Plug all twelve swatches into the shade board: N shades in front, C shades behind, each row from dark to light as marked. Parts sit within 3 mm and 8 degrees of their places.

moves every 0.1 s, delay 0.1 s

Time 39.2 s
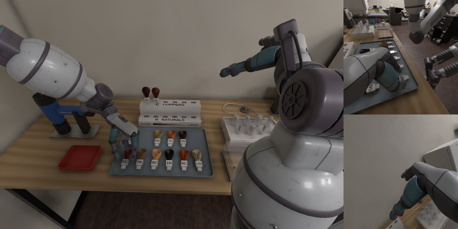C539 R547534351462539584580467551119t521486652i530630654m506630655e544635265 L453625341494585447400498508018t522469653i522415655m508446593e379496325

L500501500
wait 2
L500501500
L500502500
L500502500
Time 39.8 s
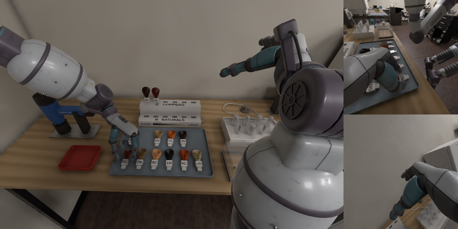C539 R547534351462539584580467551119t521486652i530630654m506630655e544635265 L453626341494585447400498508018t522469653i522415655m508446593e379496326

hold
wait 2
L500501500
L500503500
hold
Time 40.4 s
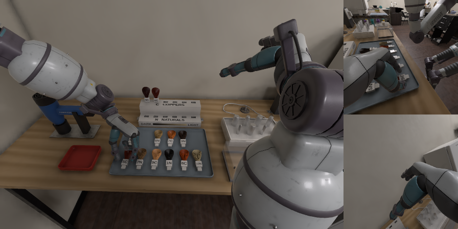C539 R547534351462539584580467551119t521486652i530630654m506630655e544635265 L453626341494585447400498508018t522469653i522415655m508446593e379497326

hold
hold
L500501499
L500503500
hold
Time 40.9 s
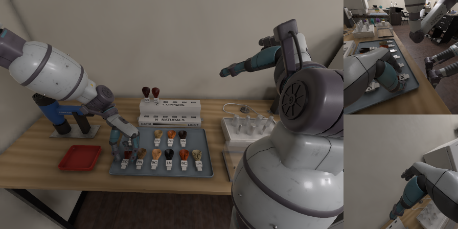C539 R547534351462539584580467551119t521486652i530630654m506630655e544635265 L453627341494585447400498508018t522469653i522415655m508446593e379497326

L500501500
hold
hold
L500501500t500499500i500501500
L500502500t500496500i501504500
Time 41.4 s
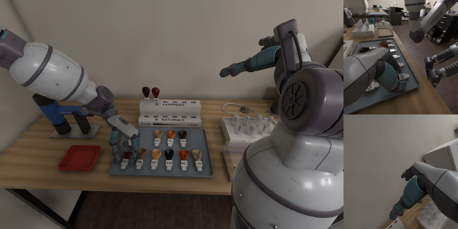C539 R547534351462539584580467551119t521486652i530630654m506630655e544635265 L453628341494585447400498508018t522469653i522415655m508446593e380498326

hold
Lt499496500i500504500
Lt500497500i500504500
Lt500497500i500504500
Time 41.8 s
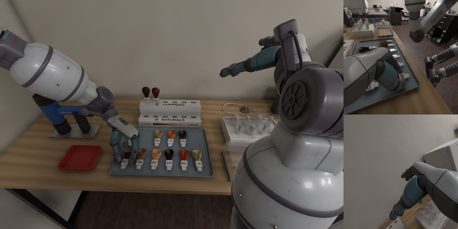C539 R547534351462539584580467551119t521486652i530630654m506630655e544635265 L453628341494585447400498508012t522465653i523419655m508446593e380498327

Lt500497500i500504500
Lt500501500i500499500
Lt500497499i500504499m500500499
Lt500493498i501508498m500500496
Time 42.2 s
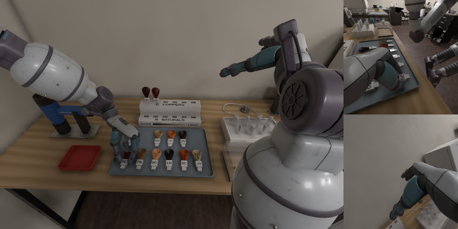C539 R547534351462539584580467551119t521486652i530630654m506630655e544635265 L453628341494585447400498508010t521463653i523421655m508446593e380498327

Lt501490497i502511497
Lt501490497m500500496
Lt501489497i501510497m500500496
Li501510497m500500496
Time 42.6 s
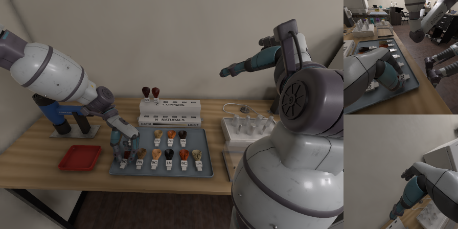C539 R547534351462539584580467551119t521486652i530630654m506630655e544635265 L453628341494585447400498508007t521462652i524423654m508446588e380498327

Lm500500496
Lt502489497m500500496
Lm500500496
Lm500500496
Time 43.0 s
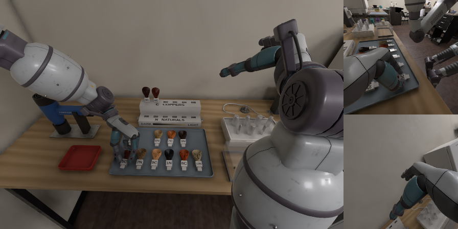C539 R547534351462539584580467551119t521486652i530630654m506630655e544635265 L453628341494585447400498508007t521462652i524423654m509446583e380498327

hold
Lm500499498
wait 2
L500496500
L500491500
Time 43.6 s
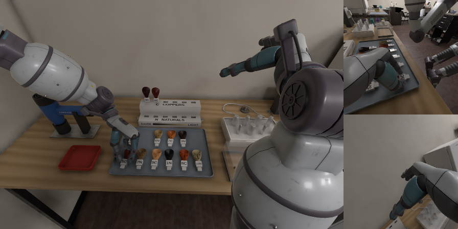C539 R547534351462539584580467551119t521486652i530630654m506630655e544635265 L453628341494585447400498508007t522461652i524423654m509445579e380498327

L500485500501500500500
L500481500503500500500
L504474505508500500500e491480483
L509469511514500499500e490474478
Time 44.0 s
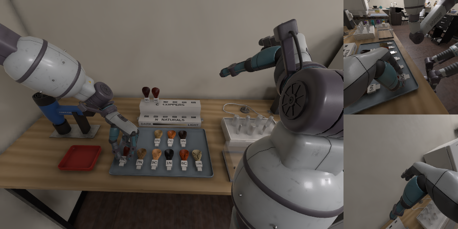C539 R547534351462539584580467551119t521486652i530630654m506630655e544635265 L453623341494586449400498508007t522462652i524423654m509445579e378494324

L515463521521499499500
L521460529526499498500
L526459536529499498500
L527462540530499498500
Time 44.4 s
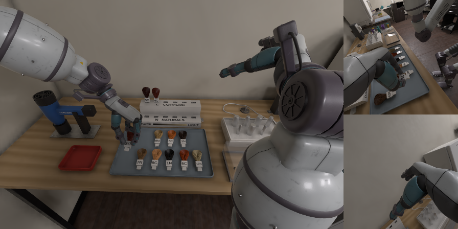C539 R547534351462538584580467551119t521486652i530630654m506630655e544635264 L459608351496597474400497506007t522462652i524423654m509445579e376481314

L527470542530499498500
L527480541530499498500
L526491541531499498500
L526497541531499497500
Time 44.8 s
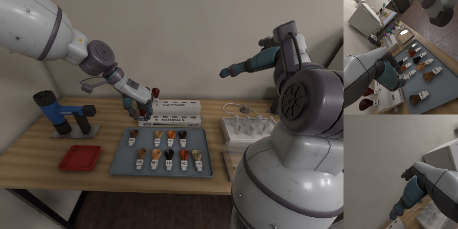C539 R547534351462539584580467550119t521486652i530630654m506630655e544635264 L471595370498599517400497504007t522462652i524423654m509445579e380470308

L526501544531499497500
L526503545531499498500
L526503545531499498500
L525504542530499497500
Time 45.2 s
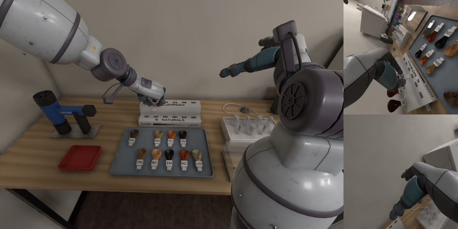C539 R547534351463539584580467550119t521486652i530630654m506630655e544635265 L481594390499582557400499501007t522462652i524423654m509445579e390468314

L521504535525499498500e510528528
L515505529520500499500e496536524
L507506523512500499500e488534517
L501508518506500499500
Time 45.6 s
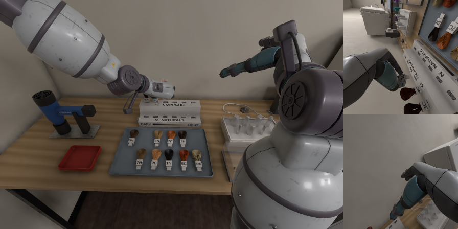C539 R547534351463539584580467550119t521486652i530630654m506630655e544635264 L490593406500557582400500499007t522462652i524423654m509445579e396476325

L499508514
L498509510
L498506506
L499504502
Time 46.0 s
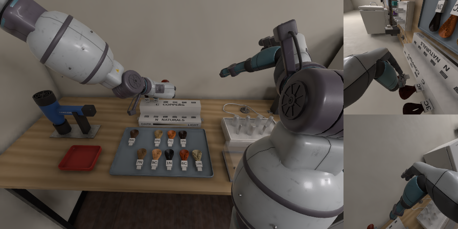C539 R547534351462539584580467550119t521486652i530630654m506630655e544635265 L490596413500553585400501499007t522461652i524423654m509445579e394484328

L499503500
hold
hold
hold
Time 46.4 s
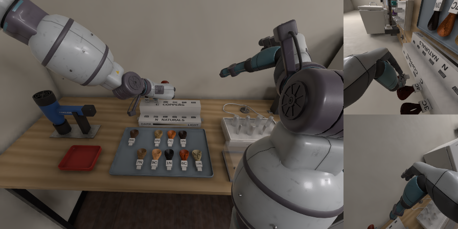C539 R547534351462539584580467551119t521486652i530630654m506630655e544635265 L490597413500553585400501499007t522461652i524423654m509445579e394485329

L501505500500499499500
L501509500500499497500
L501510500500499497500
L501508500500499498500
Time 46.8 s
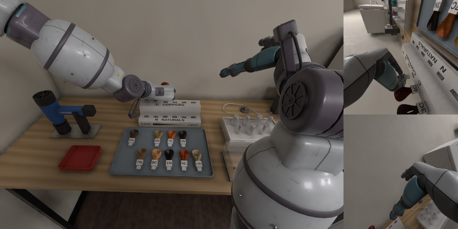C539 R547534351462539584580467551119t521486652i530630654m506630655e544635265 L490600413500553585400504498007t522461652i524423654m509445579e393488330

L501505500500500498500
L501503500500500499500
hold
hold
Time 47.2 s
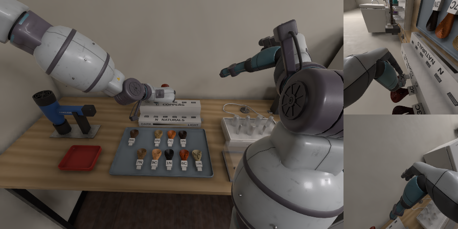C539 R547534351462539584580467551119t521486652i530630654m506630655e544635265 L491602413501553585400505497007t522461652i524423654m509445579e392491331

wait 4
L500501500499500500500t501491498i501509497
L500502501i501509498
L500502501i501508498
L500503500t501491498
